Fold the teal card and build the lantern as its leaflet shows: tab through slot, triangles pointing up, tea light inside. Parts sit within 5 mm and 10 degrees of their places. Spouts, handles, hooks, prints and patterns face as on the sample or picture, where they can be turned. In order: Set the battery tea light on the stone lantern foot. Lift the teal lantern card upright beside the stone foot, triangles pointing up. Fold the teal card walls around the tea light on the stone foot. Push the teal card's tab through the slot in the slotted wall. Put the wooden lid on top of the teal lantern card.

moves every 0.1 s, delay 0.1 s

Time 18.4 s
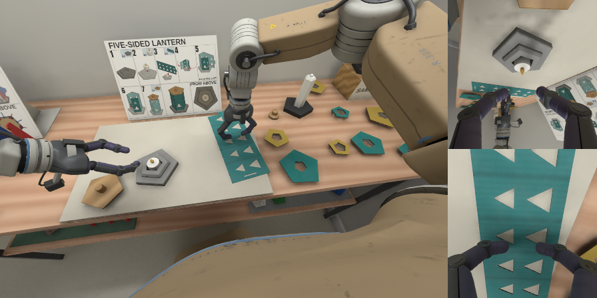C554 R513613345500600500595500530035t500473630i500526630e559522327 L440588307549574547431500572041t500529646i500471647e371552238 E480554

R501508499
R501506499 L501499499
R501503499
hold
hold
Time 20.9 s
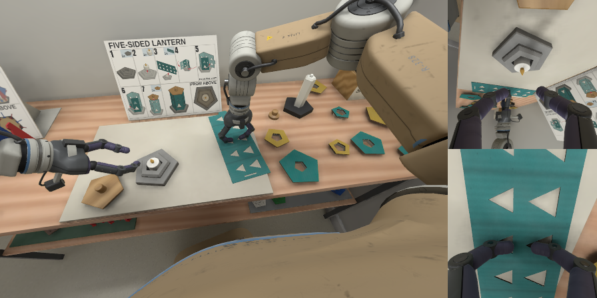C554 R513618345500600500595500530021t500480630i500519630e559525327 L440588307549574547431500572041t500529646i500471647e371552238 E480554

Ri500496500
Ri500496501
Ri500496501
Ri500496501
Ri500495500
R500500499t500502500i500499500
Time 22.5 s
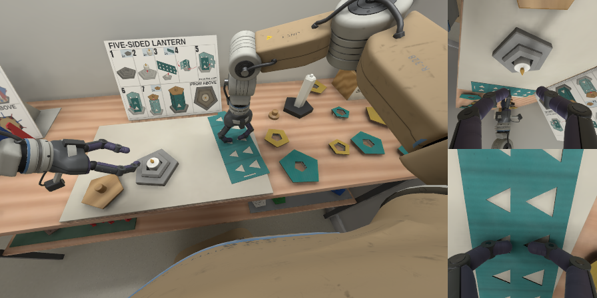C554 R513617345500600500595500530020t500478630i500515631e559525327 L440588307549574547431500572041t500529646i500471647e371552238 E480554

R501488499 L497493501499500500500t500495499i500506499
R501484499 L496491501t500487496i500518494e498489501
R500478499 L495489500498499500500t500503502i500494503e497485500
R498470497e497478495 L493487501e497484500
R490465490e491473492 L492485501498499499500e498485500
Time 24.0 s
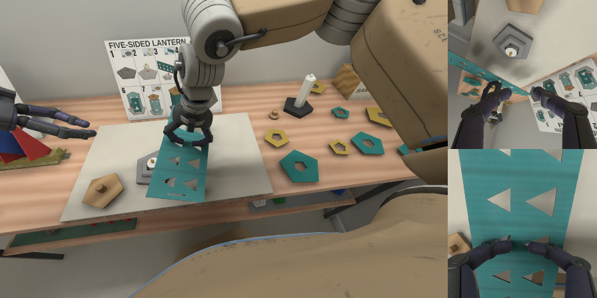C554 R474592320470595502595530496020t500478631i500515631e547512322 L424565312551578537428515568031t500524646i500476647e369526237 E480554

R473488500504514528500e522527512 L487479505493498498500e511474509
R475488503505513528500 L488482505492497498500e513476512
R475489507506513528500 L489485506490497498500e517474515
R475491512508514526500 L493490506490497499500e519476517
R474493517509515526500 L497496505491497499500e519482519
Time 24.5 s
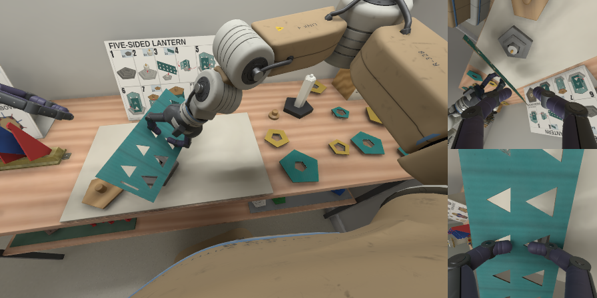C554 R458586323431570520567572480020t500478631i500515631e557524327 L417556315553580527426528562031t500524646i500476647e375513242 E480554

R474494523510516523500 L501501503492497499500e516489517
R476495530509517519500 L503504502493497499500
R479497531508516514500 L504505501495498500500
R485498525506512508500 L503505500496499500500e508496508
R491498515504507504500 L503503499
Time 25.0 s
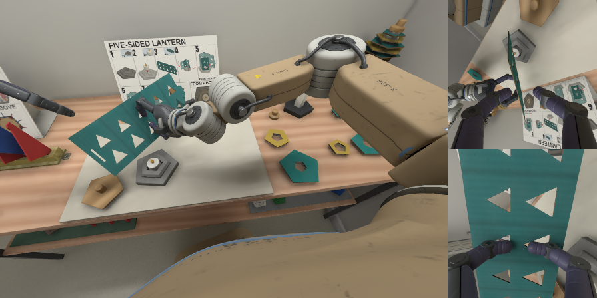C554 R445583337423541549534591478020t500478631i500515631e553540327 L416558316553582519424536554031t500524646i500476647e381508248 E480554

R497499506502503502500
R501499501
hold
hold
hold
hold
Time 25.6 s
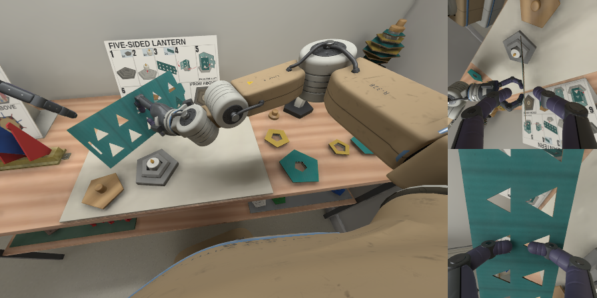C554 R444583340424537553531593479020t500478631i500515631e550542326 L417558317553583518424537554031t500524646i500476647e382507248 E480554

hold
L503499499
hold
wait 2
L505506500499500500500t500497499i500505499
L508512503499500499500t500489497i500516495e501504504
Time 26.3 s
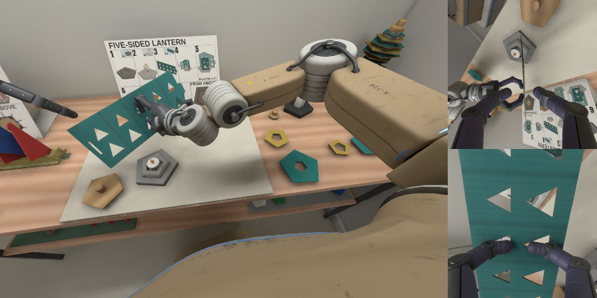C554 R444583340424537553531593479020t500478631i500515631e550542326 L417559317553583518424537554031t500524646i500476647e382507249 E480554

L510516504t500495500i500505500
L510515503t500497501i500503501
L510513502t500499501i500500502
L509511501t500497501i500503501
L507505500t500496500i500504500
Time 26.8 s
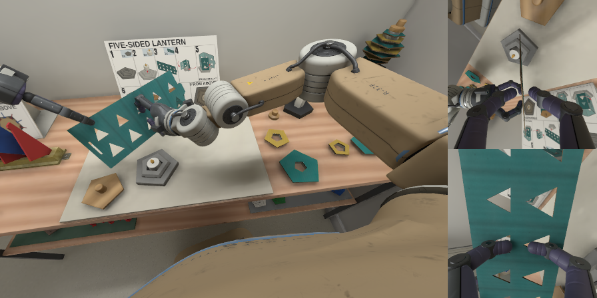C554 R444583340424538553531593479020t500478631i500515631e550542326 L421567319554582517425539553016t500517646i500485646e381511250 E480554

Lt500496500i500505500
Lt500495500i500505500
Lt500495500i500505500
Lt500495500i500505500
Lt500495500i500505500
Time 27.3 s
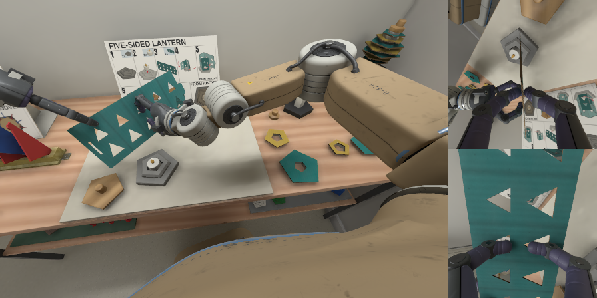C554 R444583340424538553531593479020t500478631i500515631e550542326 L422568319554582517425538553002t500510646i500491647e381512250 E480554

Lt500495500i500504500
Lt500489494i500517491
Lt500479487i500532478
Lt500472480i500541466
Rt500508496 Li500540469
Rt500505497i500494496 Li500540469
Rt500499499i500503498 Lt500473482
Rt500495501i500510500
Rt500495501i500512500
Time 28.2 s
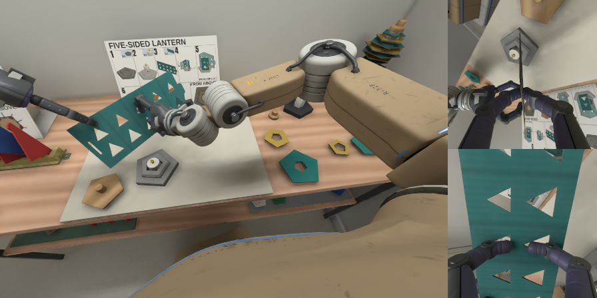C554 R444583340424537553531593479020t500478631i500515631e550542326 L422568319554582517425538553000t500506645i500494646e381512250 E480554

Rt500496500
Rt500499499i500504500
hold
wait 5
R505497497
R509495494
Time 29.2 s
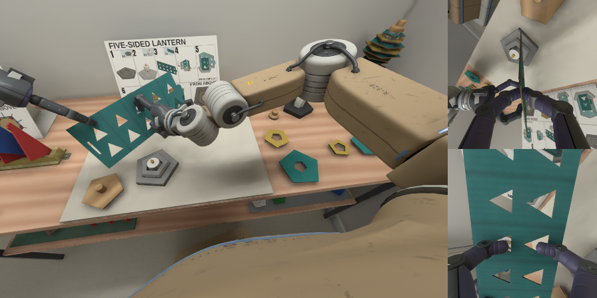C554 R444583340424537553531593479036t500473630i500526630e550542326 L422568319554582517425538553000t500506645i500494646e381512250 E480554

R516491489
R521488485
R521488485
R517490488
R510494493 L501499499
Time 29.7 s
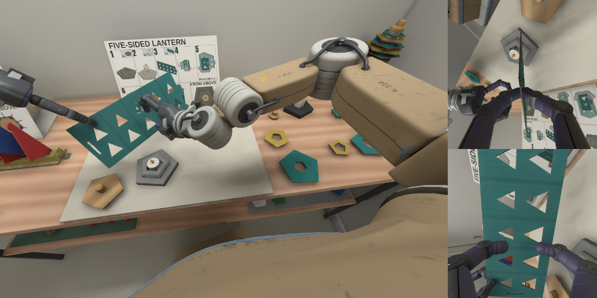C554 R450580335424537553531593479036t500473630i500526630e555541327 L422568319554582517425538553000t500506645i500494646e381512250 E480554

R505497497
hold
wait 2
Rt500495506i500505506
Rt500482513i500520514
Rt500468516i500537516
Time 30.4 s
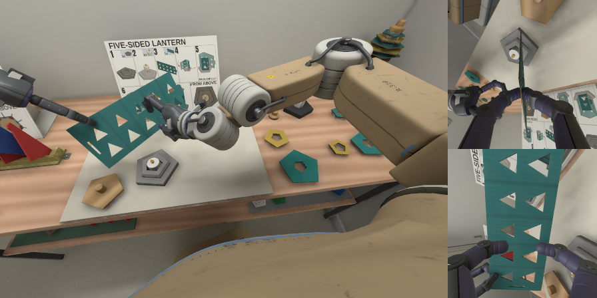C554 R453578333424537553531593479036t500473630i500526631e557541328 L422568319554582517425538553000t500506645i500494646e381512250 E480554

Rt500463511i500540510
Rt500474504
Rt500483499i500513499
Ri500504499 Lt500474482i500539469
Lt500475482i500538469
